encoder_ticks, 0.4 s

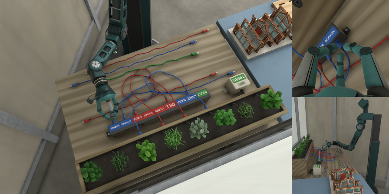R joints 17 16 89 73 -48 101, 654 -30 55, 72 23 -66, -52 -46 -72, 19, tips 0 -17 153, 16 9 153, -16 9 153. Torso joints 586. Base. Camera 938 197 1057, -36 -6 -93, -6 100 -4
2243,2230,3063,2873,1500,3192,19,0,-17,153,16,9,153,-16,9,153,586,0,0,2048

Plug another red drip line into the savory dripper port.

2178,2161,3198,2670,1462,2951,18,0,-17,153,15,8,153,-15,9,153,586,0,0,2048
